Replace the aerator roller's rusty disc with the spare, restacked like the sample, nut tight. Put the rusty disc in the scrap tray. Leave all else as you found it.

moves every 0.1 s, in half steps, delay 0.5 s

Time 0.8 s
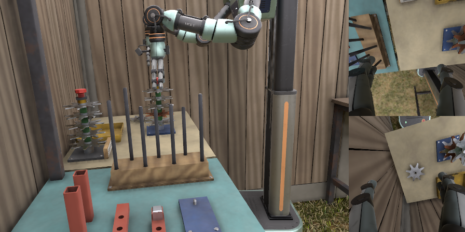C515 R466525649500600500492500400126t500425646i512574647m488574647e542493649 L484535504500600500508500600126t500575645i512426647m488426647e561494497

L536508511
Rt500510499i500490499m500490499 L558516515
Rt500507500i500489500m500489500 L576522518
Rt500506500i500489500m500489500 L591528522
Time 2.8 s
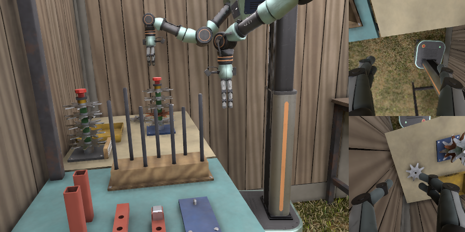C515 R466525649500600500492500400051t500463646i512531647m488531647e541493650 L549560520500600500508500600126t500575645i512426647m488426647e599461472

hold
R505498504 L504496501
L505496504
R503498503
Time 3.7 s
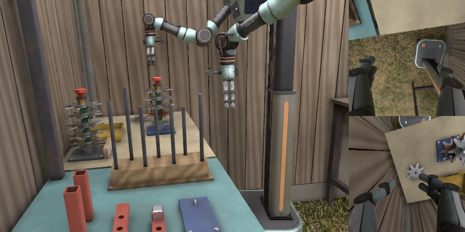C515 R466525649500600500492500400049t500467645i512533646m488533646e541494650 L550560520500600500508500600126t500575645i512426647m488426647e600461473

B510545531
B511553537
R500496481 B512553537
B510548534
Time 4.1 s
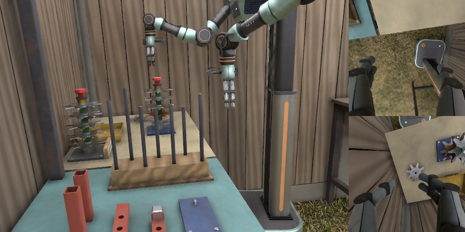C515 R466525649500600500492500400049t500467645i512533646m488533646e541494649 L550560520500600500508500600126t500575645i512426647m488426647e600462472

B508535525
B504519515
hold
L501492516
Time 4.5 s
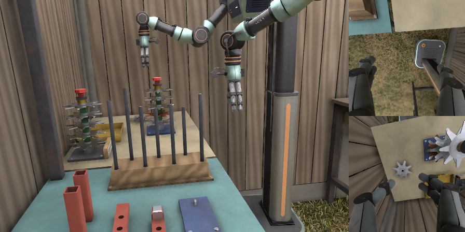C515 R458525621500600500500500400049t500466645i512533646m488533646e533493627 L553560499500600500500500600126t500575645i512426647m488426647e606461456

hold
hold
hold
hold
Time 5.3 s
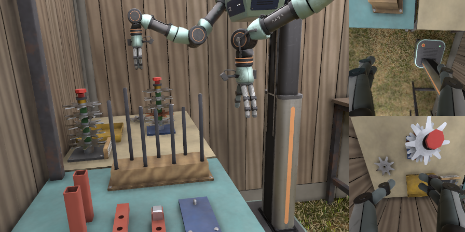C515 R453525595500600500508500400049t500466645i512533646m488533646e527494606 L557559481500600500492500600126t500575645i512426647m488426647e614461441

R501500503500514500500
R502502501500532500500
R502504505500554500500 L501498498
R504506515498574499500 L502496501
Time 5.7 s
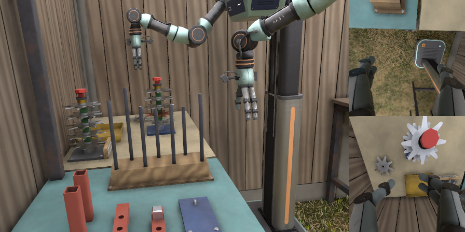C515 R453525592500600500508500400049t500466645i512533646m488533646e527494606 L557560479500600500492500600126t500575645i512426647m488426647e613461440

R507508528494590499500 L503494504
R511510536491604500500 L505494504501500498500
R515512543487606500500 L503496504
R517510544483606498500
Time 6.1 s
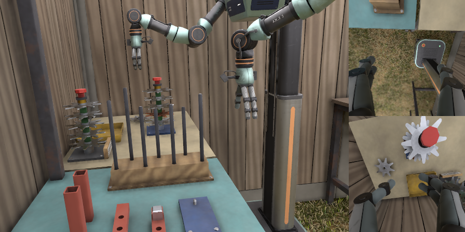C515 R453525594500600500497500400049t500466645i512533646m488533646e527494606 L557560479500600500492500600126t500575645i512426647m488426647e613461441

R522508551480610495500
R528504553480606495500 L504496502501500498500
R530506559479606492500
R532506562477608491500 L502498501
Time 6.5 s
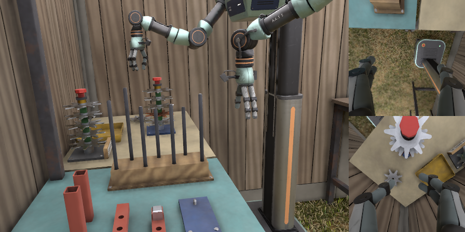C515 R454527598500600497438497422049t500466645i512533646m488533646e528497611 L557559479501600501492499600126t500575645i512426647m488426647e612460439

R533504560479604492500 L502500501499500502500
R536502559479602492500
R539500561481604493500
R539500561484602492500 L502498501499500502500
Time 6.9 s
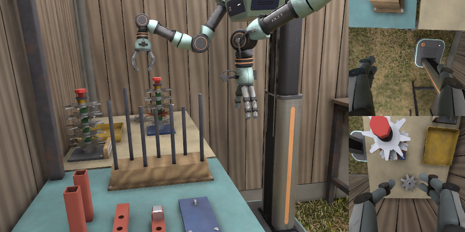C515 R457529606496599486403493479049t500466645i512533646m488533646e534503623 L557560479501600501492499600126t500575645i512426647m488426647e611460439

R544498561488604492500
R548496563490608493500 L502500501
R546492557494600495500
R543492549495588496500 L503500499
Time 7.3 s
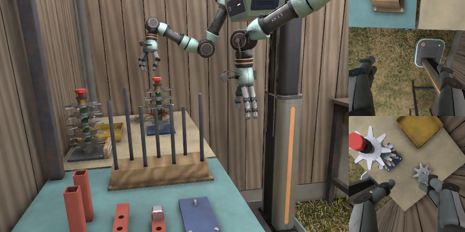C515 R464530620485596477421502562049t500466645i512533646m488533646e544509641 L557560479501600501492499600126t500575645i512426647m488426647e611460439

R536492537499566497500 L503498499499500502500
R527494526500546500500
R515494514500526500500 L500500500
R508496506
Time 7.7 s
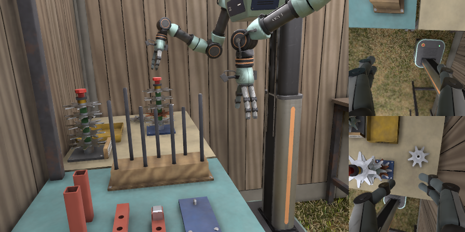C515 R473530633474595484485512598049t500466645i512533646m488533646e558510657 L557560479501600501492499600126t500575645i512426647m488426647e612460439

R504498502
hold
hold
hold
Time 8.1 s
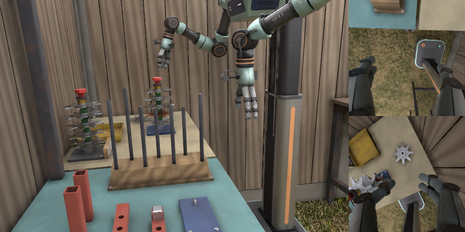C515 R480529641471596497535514593049t500466645i512533646m488533646e565508665 L557560479500600500492500600126t500575645i512426647m488426647e611459439

hold
R500500500
hold
L503500499
hold
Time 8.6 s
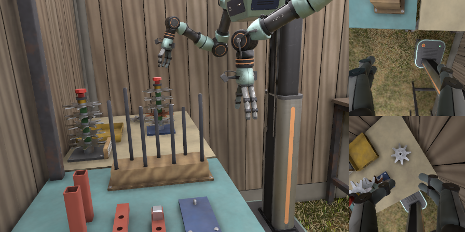C515 R481528642471596498539514591049t500466645i512533646m488533646e566508665 L557560479500600500492500600126t500575645i512426647m488426647e612460440

hold
B501502502
B503510507
R503498499 L502498501 B505523517
B508537527
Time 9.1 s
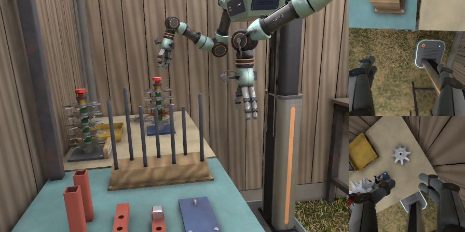C515 R481529642471596498539514591049t500466645i512533646m488533646e565509665 L557560479500600500492500600126t500575645i512426647m488426647e612460440

B511548534
B513557540
B513561544
B513563546
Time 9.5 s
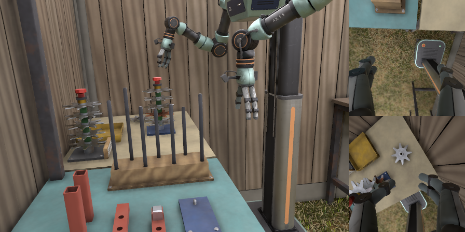C515 R480529640471596497538514591049t500466645i512533646m488533646e564509663 L557560478500600500491500600126t500575645i512426647m488426647e613460438

B512560543
B511554539
B509543533
B508533526
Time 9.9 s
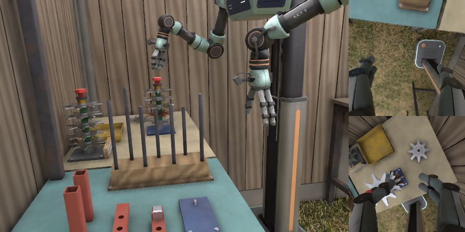C515 R473529615471596495531514594049t500466645i512533646m488533646e554509640 L563560459500600500483500599126t500575645i512426647m488426647e623460421

B505521516
hold
hold
hold
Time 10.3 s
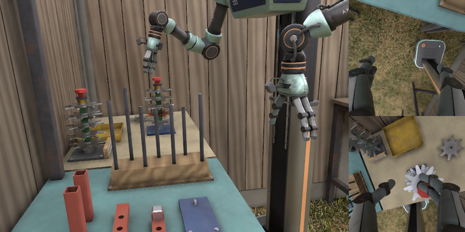C515 R466529570472596492518514597049t500466645i512533646m488533646e543509608 L575560427500600501471499596126t500575645i512426647m488426647e640460399

hold
hold
hold
hold
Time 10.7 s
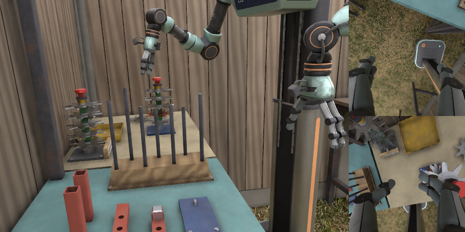C515 R465528548473596490512513598049t500466645i512533646m488533646e540508596 L583560413500600501464499593126t500575645i512426647m488426647e647460392

hold
hold
hold
hold
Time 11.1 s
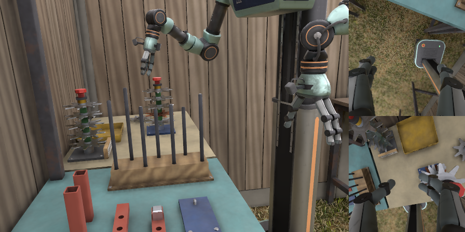C515 R465529551473596490512514598049t500466645i512533646m488533646e540509596 L583560415500600500465500594126t500575645i512426647m488426647e647460392

E491500
E469499
E438498
E405497
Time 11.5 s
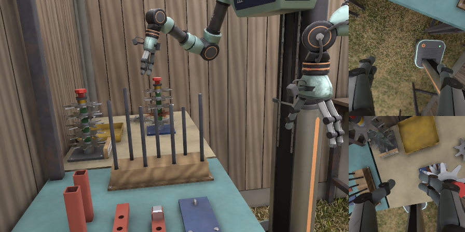C515 R465529550473596490512514598049t500466645i512533646m488533646e540509595 L583560414500600501465499594126t500575645i512426647m488426647e647460392

E376497
E356496
E346496
E346496
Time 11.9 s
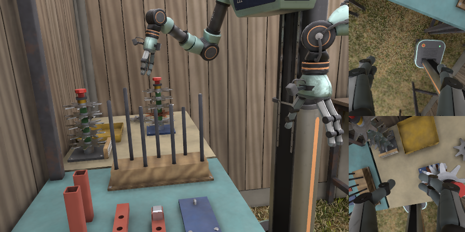C515 R465529550473596490512514598049t500466645i512533646m488533646e540509595 L583560414500600500465500594126t500575645i512426647m488426647e647460392

E355496
E374497
E402498
E437499
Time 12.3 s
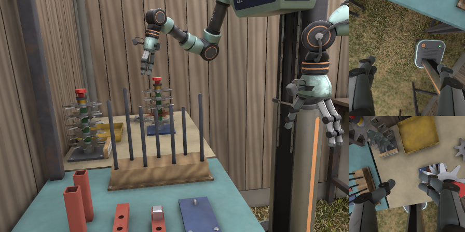C515 R465529550473596490512514598049t500466645i512533646m488533646e540509595 L583560414500600500465500594126t500575645i512426647m488426647e647460392

hold
hold
hold
hold
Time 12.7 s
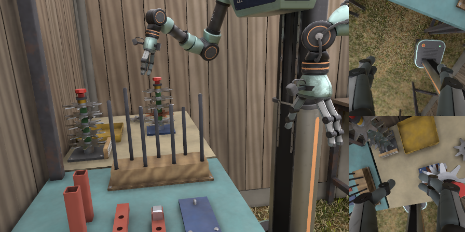C515 R465529550473596490512514598049t500466645i512533646m488533646e540509595 L583560414500600500465500594126t500575645i512426647m488426647e647460392

hold
hold
R509498516
R515498534502500496500
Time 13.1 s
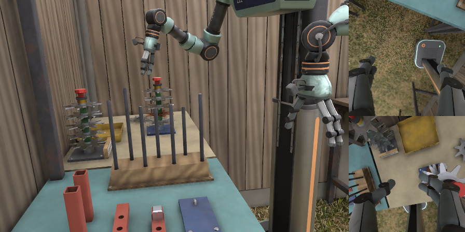C515 R465529550473596490512514598049t500466645i512533646m488533646e540509595 L583560414500600500465500594126t500575645i512426647m488426647e647460392

R523498555503500490500
R529498570504500482500
R532498578508500474500
R529498570510500470500
R526498560510500476500
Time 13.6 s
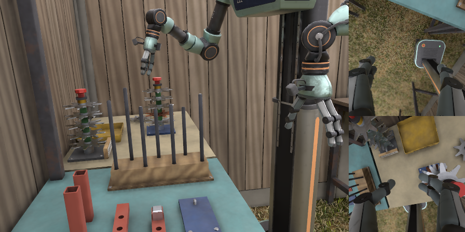C515 R465529551473596490512514598049t500466645i512533646m488533646e540508598 L583560414500600501465500594126t500575645i512426647m488426647e647460392

R521498546507502483500
R516498535505500489500
R512498523502500493500
R508498514
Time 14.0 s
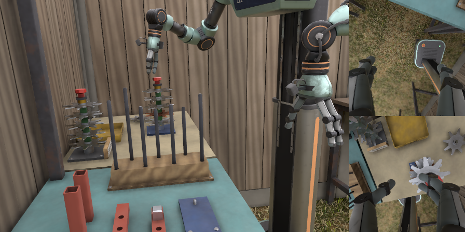C515 R471529564484599494514508599049t500466645i512533646m488533646e537494618 L583560415500600500465500594126t500575645i512426647m488426647e647460392

hold
hold
hold
hold
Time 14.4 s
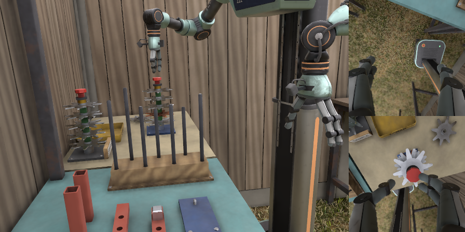C515 R476529575498600499515501599049t500466645i512533646m488533646e535481628 L583560414500600500465500594126t500575645i512426647m488426647e647460392

hold
hold
R501504504500490500500
R500512507500482500500
R497520510500474500500
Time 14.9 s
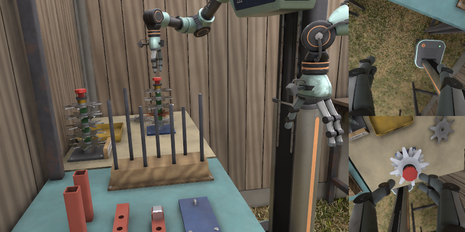C515 R476529576500600500515500599049t500466645i512533646m488533646e535479630 L583560414500600500465500594126t500575645i512426647m488426647e647460392

R497526512500468500500
R499530508500476500500
R501530504500486500500
R501528502
R503522500
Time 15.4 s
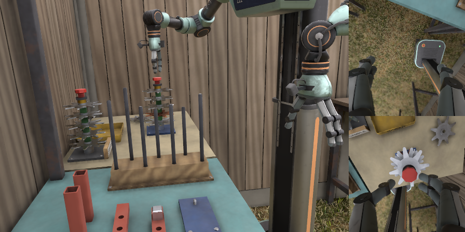C515 R476529577500600500510500599049t500466645i512533646m488533646e535479630 L583560414500600500465500594126t500575645i512426647m488426647e647460392

R503512500
hold
hold
hold
